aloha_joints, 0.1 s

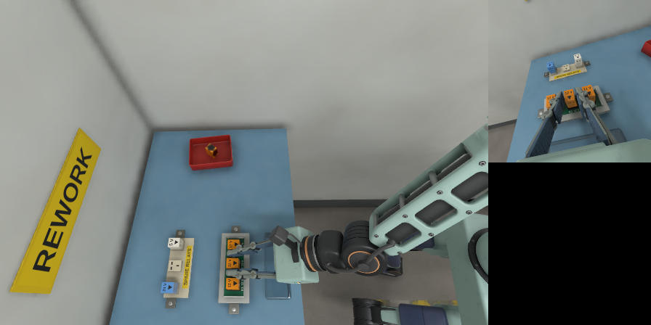R joints 26 29 43 128 -153 29 -39, 612 117 65, 78 16 -60, 19 -98 0, 29. Torso joints 229. Base. Camera 547 189 669, 15 -48 -87, -98 -20 -5
[0.450, 0.513, 0.744, 2.241, -2.664, 0.502, -0.680, 0.21, 0.229, 0.000, 0.000, 0.000]

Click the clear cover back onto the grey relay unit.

[0.453, 0.459, 0.747, 2.253, -2.627, 0.464, -0.678, 0.21, 0.229, 0.000, 0.000, 0.000]
